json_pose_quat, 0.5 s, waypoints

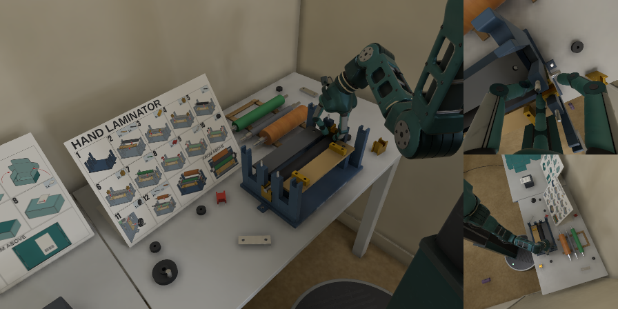R 401 -7 101, 3 -3 -100, -53 -85 1, 37, tips 0 -20 152, 35 20 153, -17 10 153. Base. Camera -271 421 695, 74 -13 -66, -24 -97 -7
{"arm": {"position": [0.401, -0.007, 0.101], "rotation": [0.010, 0.961, -0.275, 0.018], "gripper": 0.037, "thumb": [0.000, -0.020, 0.152], "index": [0.035, 0.020, 0.153], "middle": [-0.017, 0.010, 0.153]}, "base": [0.000, 0.000, 0.000]}

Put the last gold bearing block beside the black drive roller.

{"arm": {"position": [0.402, -0.007, 0.145], "rotation": [0.010, 0.961, -0.275, 0.019], "index": [0.035, 0.021, 0.153]}}
